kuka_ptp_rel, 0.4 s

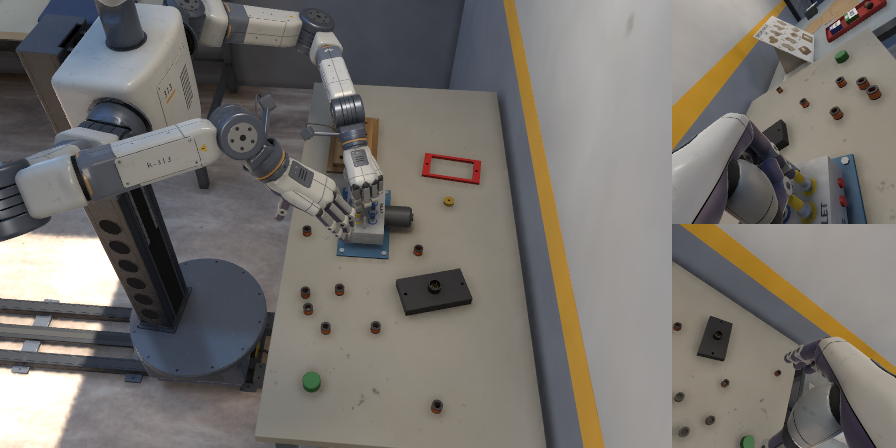R joints -8 122 26 116 102 -60 42, 484 -319 374, 0 0 -100, 100 0 0, 96, tips 15 -12 123, 21 106 124, 4 106 125, -13 107 122, -28 104 102. L joints 67 33 -82 103 66 -36 5, 529 -43 99, 13 -26 -96, -40 87 -29, 0, tips 21 -44 80, 17 -49 125, 6 -44 74, -10 -40 66, -22 -39 59. Torso joints 723. Base. Camera 628 -946 1144, -11 63 -77, 99 17 0

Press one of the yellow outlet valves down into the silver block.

R: PTP_REL {A1 0.07, A2 0.02, A3 0.04, A4 0.03, A5 0.04, A6 -0.07, A7 0.02}
L: PTP_REL {A1 0.37, A2 0.13, A3 0.22, A4 0.36, A5 0.25, A6 -0.41, A7 0.18}
